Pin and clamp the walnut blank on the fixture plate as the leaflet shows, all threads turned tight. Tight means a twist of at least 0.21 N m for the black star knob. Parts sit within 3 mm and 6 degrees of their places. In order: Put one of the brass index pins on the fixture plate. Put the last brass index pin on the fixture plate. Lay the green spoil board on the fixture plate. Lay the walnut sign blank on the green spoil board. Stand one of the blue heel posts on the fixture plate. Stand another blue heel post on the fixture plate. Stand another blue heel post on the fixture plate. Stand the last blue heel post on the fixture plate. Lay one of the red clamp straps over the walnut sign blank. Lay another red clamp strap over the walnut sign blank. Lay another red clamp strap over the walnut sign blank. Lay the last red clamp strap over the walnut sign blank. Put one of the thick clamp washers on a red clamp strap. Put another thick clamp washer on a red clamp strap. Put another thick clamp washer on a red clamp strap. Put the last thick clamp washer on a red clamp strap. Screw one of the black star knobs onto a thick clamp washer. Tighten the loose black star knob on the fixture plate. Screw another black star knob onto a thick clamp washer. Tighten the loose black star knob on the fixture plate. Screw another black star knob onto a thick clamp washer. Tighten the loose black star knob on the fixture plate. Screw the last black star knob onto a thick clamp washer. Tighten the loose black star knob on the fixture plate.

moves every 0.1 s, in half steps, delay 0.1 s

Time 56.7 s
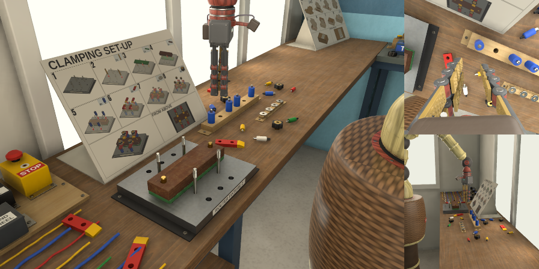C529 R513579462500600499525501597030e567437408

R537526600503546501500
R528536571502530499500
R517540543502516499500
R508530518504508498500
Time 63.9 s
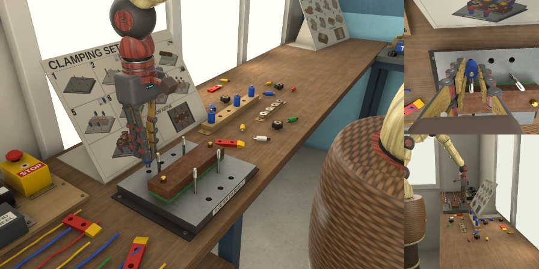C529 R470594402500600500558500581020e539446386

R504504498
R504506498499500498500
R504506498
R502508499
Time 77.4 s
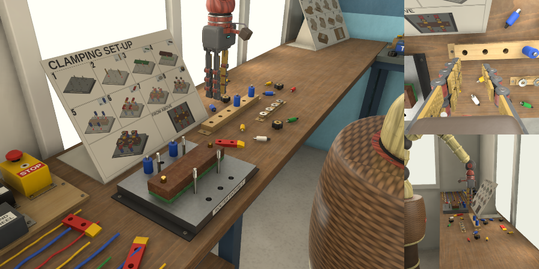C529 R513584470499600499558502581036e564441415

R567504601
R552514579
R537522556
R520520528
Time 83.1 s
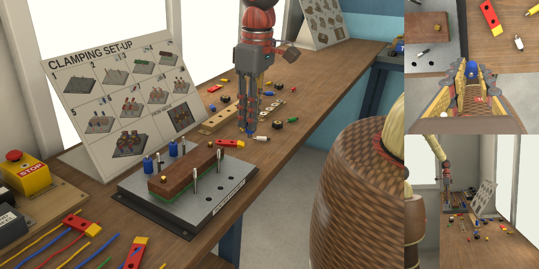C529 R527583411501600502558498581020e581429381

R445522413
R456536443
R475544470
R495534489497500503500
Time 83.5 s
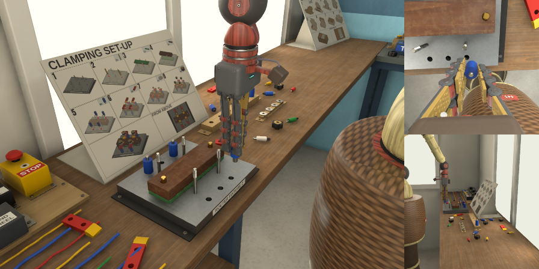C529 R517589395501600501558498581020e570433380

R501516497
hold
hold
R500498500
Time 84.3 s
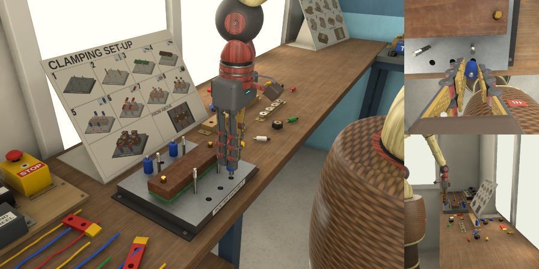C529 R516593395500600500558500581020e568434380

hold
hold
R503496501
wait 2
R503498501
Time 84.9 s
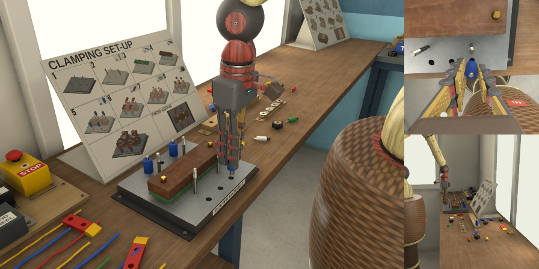C529 R517593395500600500558500581020e568434381

R503504503498500501500
R503508503
R503508503
R503506501
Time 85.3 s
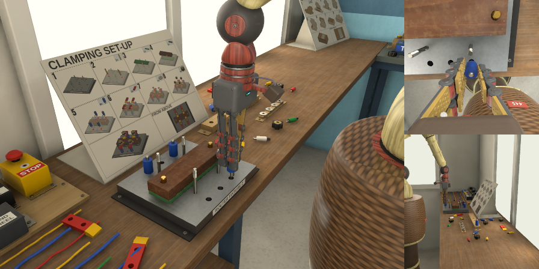C529 R517595395500600499558501581020e567435382

R503508501
R504508500
R504508500
R504510500
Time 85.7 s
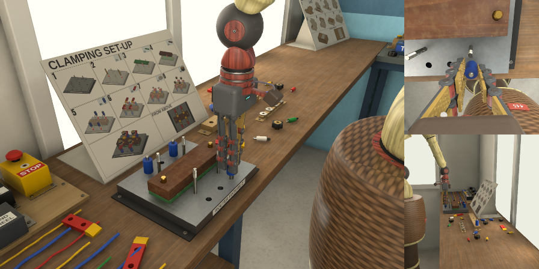C529 R517597395499600499558501581020e566436382

R503510501
R503508501
R504508500
R504508500
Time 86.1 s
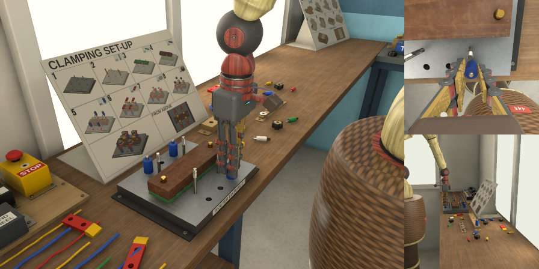C529 R517600395500600499558501581020e563437383

hold
hold
R503500501499500498512
R503498501
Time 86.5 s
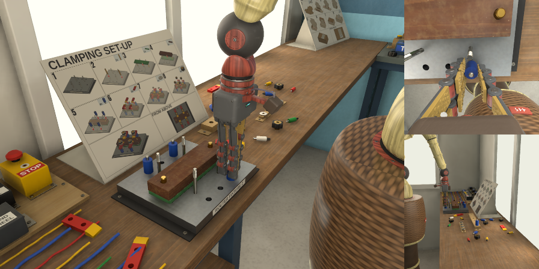C529 R517600395499600499558501581020e563437383

hold
hold
hold
hold
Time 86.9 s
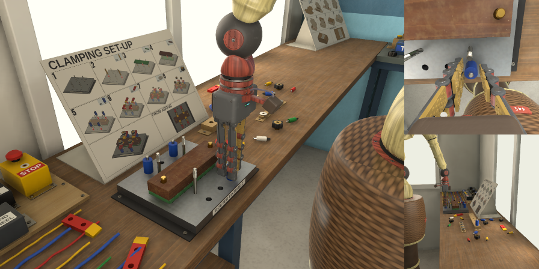C529 R517601395500600499558501581032e562438383

hold
hold
R503492501
R503484501
R502464499
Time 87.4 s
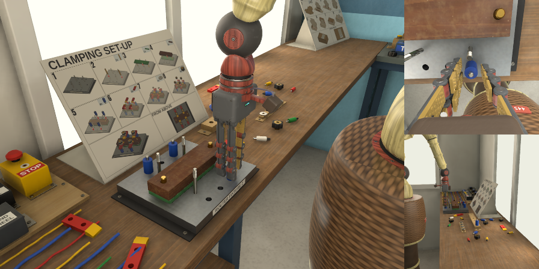C529 R517599396500600499558501581032e563437383

R504446500
R504436505
R508436516500500500504
R512454545
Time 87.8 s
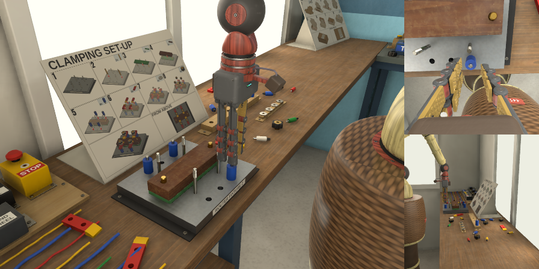C529 R517589396500600499558501581032e571432381

R520476577
R527492602
R530496618
R533496624
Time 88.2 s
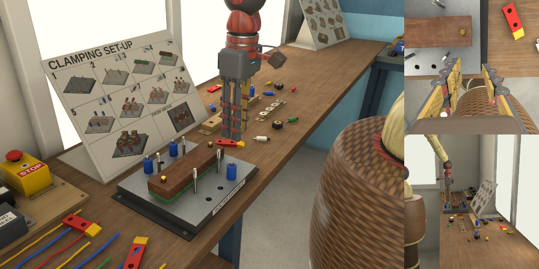C529 R521584417499600498558502581036e576431387

R534498625504500498500
R534498625
R534500625
R534498625
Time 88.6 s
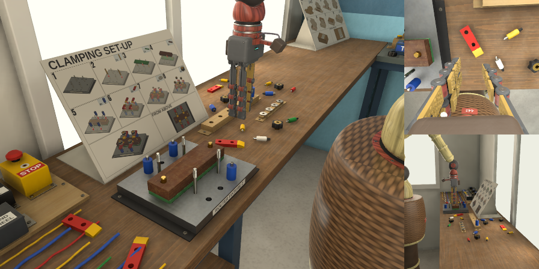C529 R527584443499600498558502581036e575433398

R534498625
R534498625
R534500625504502498500
R533500624
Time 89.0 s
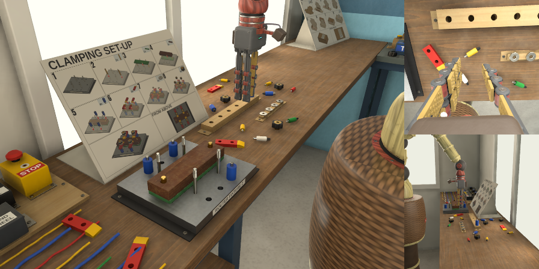C529 R533584469499600498558502581036e574437412

R531498624504500498500
R531498624
R533500624
R531502620
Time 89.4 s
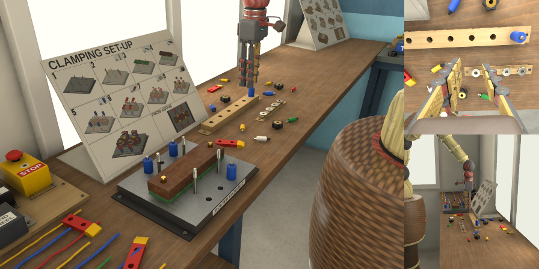C529 R538584496500600498559502581036e574444427

R529506610
R522514585
R515522557
R508520527
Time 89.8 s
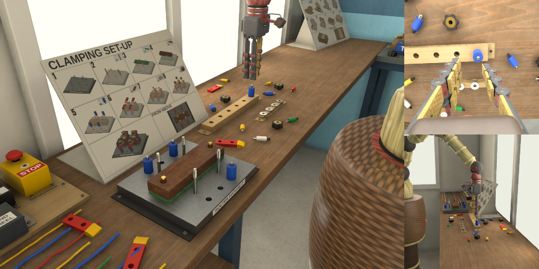C529 R543587515500600498558501581036e575452439

R503512507
hold
hold
R499498498
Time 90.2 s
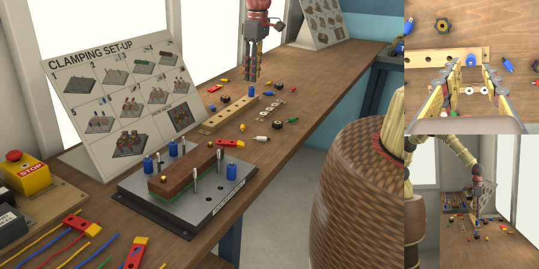C529 R543589516500600499558501581036e574453440

hold
hold
hold
R499496494
R497496493
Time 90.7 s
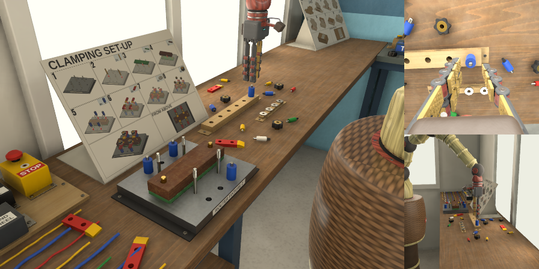C529 R543589516500600499558501581036e574453440

R497496495
hold
hold
R501500497
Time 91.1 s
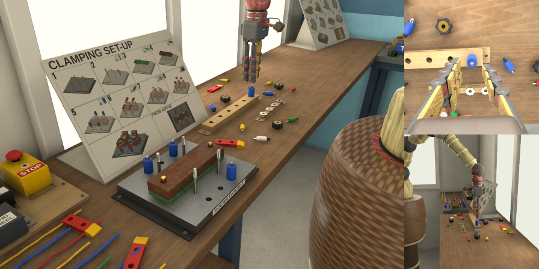C529 R543589516500600499558500581036e574453440

R501508497
R501524497
R499536498
R499540498
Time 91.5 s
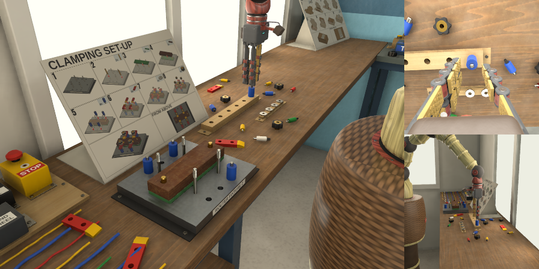C529 R543593516500600499558501581036e574455441

R499536498
R500526496
R501510497503500501500
R501500497
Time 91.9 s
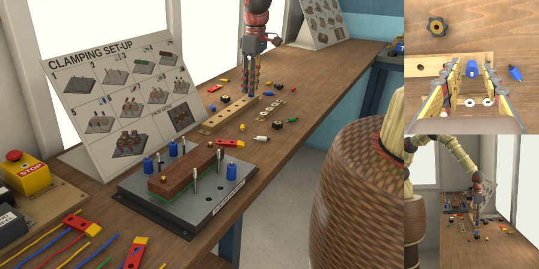C529 R543601516500600500558500581036e572459445

hold
hold
R499496498500500500474
hold
hold
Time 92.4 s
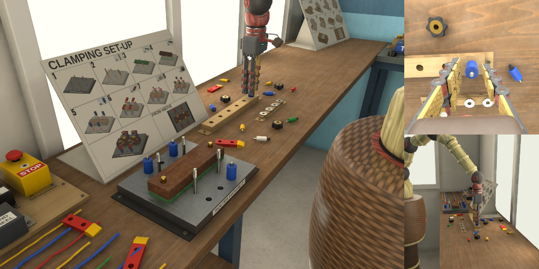C529 R543601516500600500559500581036e572459445

hold
hold
hold
hold
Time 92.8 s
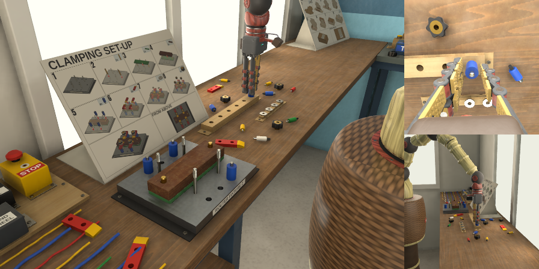C529 R543601516500600500558500581027e572459445

hold
R501498497
hold
hold
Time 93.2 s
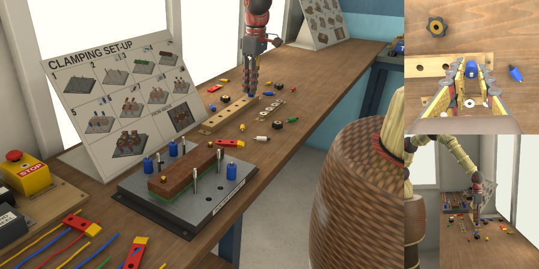C529 R543601516500600500558500581020e572459445

hold
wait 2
R501492497
R500482496
R500456496
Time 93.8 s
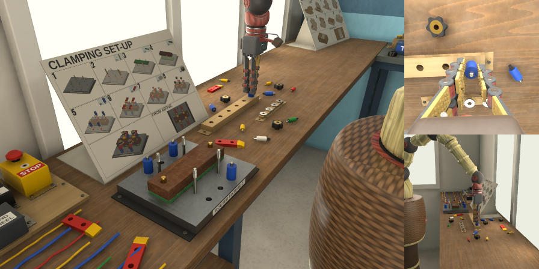C529 R543601516500600500558500581020e572459445

R499430487
R493412461
R488412431
R481428401
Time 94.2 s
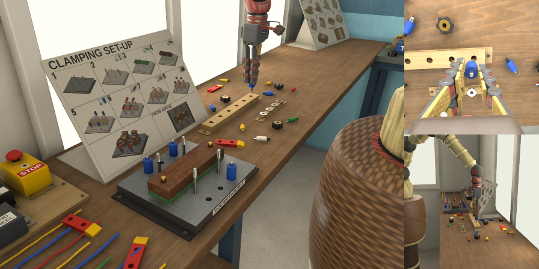C529 R542587511500600500559500581020e575447433

R478450380
R475472370
R475482370
R475492369
